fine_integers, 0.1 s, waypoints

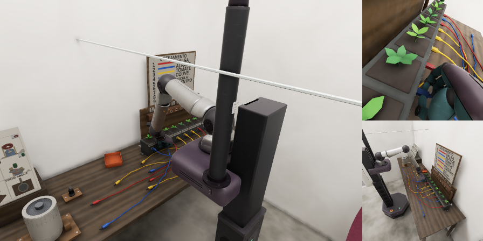R 613 -188 33, 26 -1 -97, -3 -100 0, 1, tips 17 35 105, 18 58 107, 7 46 62, -10 43 56, -22 42 51. Base. Camera -363 618 834, 64 -64 -43, -69 -72 3
61253,-18849,3282,31119,-426,4150,140,1701,3544,10483,1847,5805,10708,658,4564,6246,-1016,4349,5604,-2172,4228,5099,0,0,0

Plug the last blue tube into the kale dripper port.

62469,-18539,3476,31122,-340,4213,0,2103,5522,9298,2231,3802,9339,660,4563,6167,-1027,4358,5595,-2170,4219,5052,14,-47,4
